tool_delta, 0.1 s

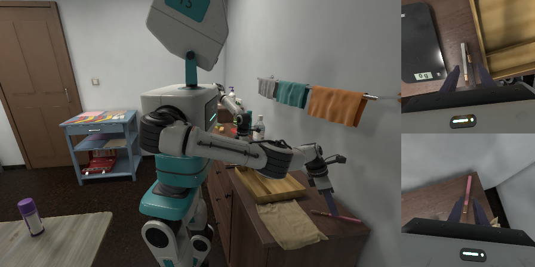R 509 546 594, 42 89 -16, -35 0 -94, 30. L 230 546 999, 0 100 0, 6 0 -100, 53. Base. Camera 588, -1 35 94, 100 2 0

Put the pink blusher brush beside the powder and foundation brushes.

R500500500 L495500502500500500500 B500500500
